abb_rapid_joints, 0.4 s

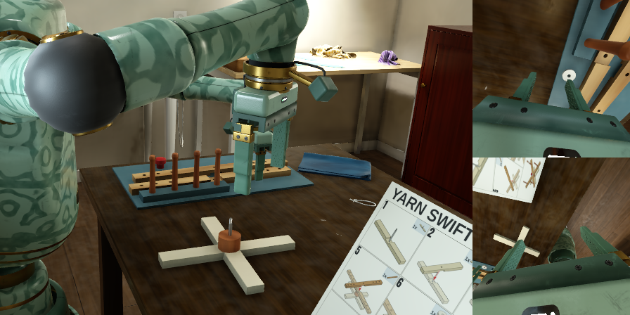R joints 138 74 -112 114 -118 123 -142, 419 -379 317, 0 0 -100, -66 -75 1, 110. L joints 72 27 -65 69 98 -110 82, 598 213 76, 1 -1 -100, -18 98 -1, 58. Torso joints 269. Base. Camera 194 -1036 585, 26 90 -34, 97 -25 5
T_ROB_R: MoveAbsJ [137.8,74.1,-112.5,113.8,-118.0,122.5,-141.9], vmax, fine, tool0;
T_ROB_R: g_MoveTo 110.0;
T_ROB_L: MoveAbsJ [72.3,27.4,-64.6,69.2,98.2,-110.0,81.7], vmax, fine, tool0;
T_ROB_L: g_MoveTo 58.1;
Set_torso [269.2];
Set_base [0.0,0.0,0.0];

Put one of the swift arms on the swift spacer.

T_ROB_R: MoveAbsJ [137.7,74.1,-112.5,113.7,-118.0,122.5,-142.0], vmax, fine, tool0;
T_ROB_L: MoveAbsJ [66.5,42.7,-61.9,80.7,99.9,-108.0,77.2], vmax, fine, tool0;
